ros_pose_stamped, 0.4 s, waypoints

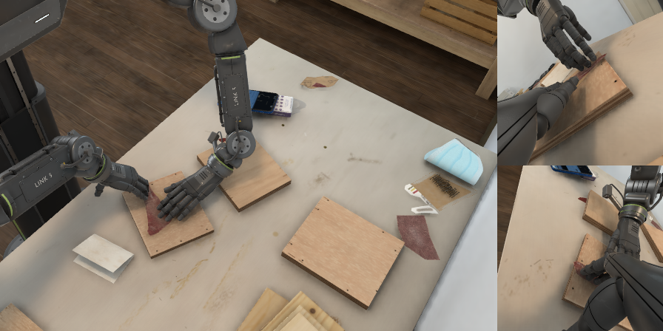R 295 6 33, -15 -9 -99, 60 78 -16, 81, tips 13 -11 103, 18 90 104, 4 90 106, -10 91 102, -24 88 86. L 417 98 -21, -6 -27 -96, 26 93 -27, 25, tips 47 -87 63, 22 -120 81, 3 -129 85, -15 -122 82, -34 -105 70. Camera 865 -380 978, -32 52 -79, 81 58 5
right_pose: {position: {x: 0.2950, y: 0.0064, z: 0.0330}, orientation: {x: -0.324, y: -0.942, z: 0.066, w: 0.056}}
right_gripper: {position: 0.0806}
right_thumb: {thumb_x: 0.0129, thumb_y: -0.0111, thumb_z: 0.1027}
right_index: {index_x: 0.0177, index_y: 0.0896, index_z: 0.1040}
right_middle: {middle_x: 0.0037, middle_y: 0.0905, middle_z: 0.1056}
right_ring: {ring_x: -0.0103, ring_y: 0.0906, ring_z: 0.1018}
right_little: {little_x: -0.0237, little_y: 0.0876, little_z: 0.0859}
left_pose: {position: {x: 0.4173, y: 0.0982, z: -0.0212}, orientation: {x: -0.135, y: -0.981, z: 0.138, w: 0.013}}
left_gripper: {position: 0.0250}
left_thumb: {thumb_x: 0.0469, thumb_y: -0.0871, thumb_z: 0.0626}
left_index: {index_x: 0.0222, index_y: -0.1205, index_z: 0.0813}
left_middle: {middle_x: 0.0034, middle_y: -0.1290, middle_z: 0.0851}
left_ring: {ring_x: -0.0148, ring_y: -0.1220, ring_z: 0.0818}
left_little: {little_x: -0.0335, little_y: -0.1046, little_z: 0.0701}

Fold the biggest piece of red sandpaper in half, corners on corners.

right_pose: {position: {x: 0.2945, y: 0.0031, z: 0.0518}, orientation: {x: -0.321, y: -0.940, z: 0.088, w: 0.069}}
right_index: {index_x: 0.0181, index_y: 0.0891, index_z: 0.1041}
right_middle: {middle_x: 0.0045, middle_y: 0.0967, middle_z: 0.1043}
right_ring: {ring_x: -0.0110, ring_y: 0.0902, ring_z: 0.1021}
right_little: {little_x: -0.0232, little_y: 0.0876, little_z: 0.0852}
left_pose: {position: {x: 0.4196, y: 0.0993, z: -0.0215}, orientation: {x: -0.132, y: -0.984, z: 0.120, w: 0.015}}
left_gripper: {position: 0.0095}
left_thumb: {thumb_x: 0.0466, thumb_y: -0.0873, thumb_z: 0.0627}
left_index: {index_x: 0.0218, index_y: -0.1204, index_z: 0.0816}
left_middle: {middle_x: 0.0014, middle_y: -0.1120, middle_z: 0.1011}
left_ring: {ring_x: -0.0148, ring_y: -0.1217, ring_z: 0.0821}
left_little: {little_x: -0.0336, little_y: -0.1039, little_z: 0.0705}
